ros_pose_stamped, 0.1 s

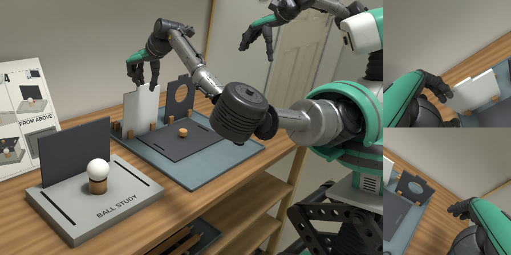R 453 77 1099, 0 0 -100, 100 0 0, 96, tips 15 -12 123, 21 106 124, 4 106 125, -13 107 122, -28 104 102. L 593 406 993, 2 -9 -100, -99 -11 -1, 34, tips 15 -22 124, 24 -72 126, 7 -71 125, -10 -40 66, -21 -39 60. Base. Camera -208 1022 1395, 61 -64 -47, -67 -73 12
right_pose: {position: {x: 0.4534, y: 0.0767, z: 1.0986}, orientation: {x: -0.707, y: -0.707, z: 0.000, w: 0.000}}
right_gripper: {position: 0.0960}
right_thumb: {thumb_x: 0.0149, thumb_y: -0.0120, thumb_z: 0.1231}
right_index: {index_x: 0.0211, index_y: 0.1056, index_z: 0.1242}
right_middle: {middle_x: 0.0039, middle_y: 0.1063, middle_z: 0.1253}
right_ring: {ring_x: -0.0126, ring_y: 0.1067, ring_z: 0.1216}
right_little: {little_x: -0.0282, little_y: 0.1043, little_z: 0.1022}
left_pose: {position: {x: 0.5934, y: 0.4061, z: 0.9933}, orientation: {x: 0.745, y: -0.665, z: 0.037, w: 0.026}}
left_gripper: {position: 0.0340}
left_thumb: {thumb_x: 0.0154, thumb_y: -0.0223, thumb_z: 0.1239}
left_index: {index_x: 0.0236, index_y: -0.0716, index_z: 0.1258}
left_middle: {middle_x: 0.0066, middle_y: -0.0711, middle_z: 0.1248}
left_ring: {ring_x: -0.0102, ring_y: -0.0403, ring_z: 0.0663}
left_little: {little_x: -0.0210, little_y: -0.0393, little_z: 0.0597}
base: {forward: 0.0000, left: 0.0000, turn_left: 0.000}

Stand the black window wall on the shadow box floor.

right_pose: {position: {x: 0.4535, y: 0.0766, z: 1.0983}, orientation: {x: -0.707, y: -0.707, z: 0.000, w: 0.001}}
left_pose: {position: {x: 0.6095, y: 0.3538, z: 0.9928}, orientation: {x: 0.743, y: -0.667, z: 0.044, w: 0.034}}
left_thumb: {thumb_x: 0.0154, thumb_y: -0.0220, thumb_z: 0.1242}
left_index: {index_x: 0.0236, index_y: -0.0717, index_z: 0.1257}
left_middle: {middle_x: 0.0066, middle_y: -0.0712, middle_z: 0.1247}
left_ring: {ring_x: -0.0099, ring_y: -0.0401, ring_z: 0.0661}
left_little: {little_x: -0.0215, little_y: -0.0393, little_z: 0.0590}
base: {forward: 0.0000, left: 0.0001, turn_left: 0.000}
